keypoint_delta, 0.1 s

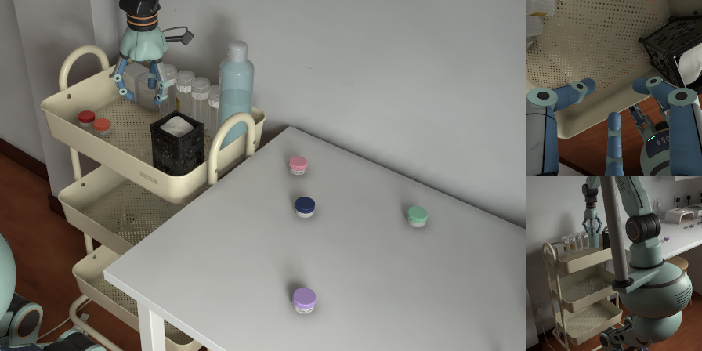R -206 677 1125, -1 100 0, -19 0 -98, 52, tips 0 -34 146, 29 17 147, -29 17 147. Base. Camera 821, 4 62 78, 100 -6 0

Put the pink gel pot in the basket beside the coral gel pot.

R550486480506501501495499494t500500500i500500500m500500500
